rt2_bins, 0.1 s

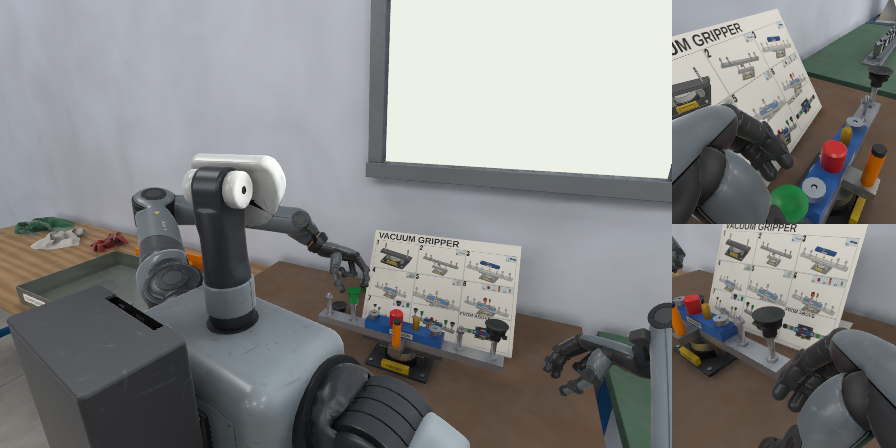R 474 -376 163, -30 53 -79, 87 50 1, 33, tips 16 22 123, 26 71 125, 6 71 124, -13 40 66. L 516 113 189, -28 -51 -81, -87 50 -2, 48, tips 17 -14 123, 26 -79 125, 6 -79 124, -13 -40 66. Base. Camera -212 -370 648, 76 56 -31, 59 -81 -1

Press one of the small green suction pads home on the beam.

0 128 128 128 128 128 128 169 128 128 128 128 128 128 128 128 128 128 128 128 133 125 130 128 128 128 127 128 128 128 128 128 128 128 128 128 128 128 128 128 128 128
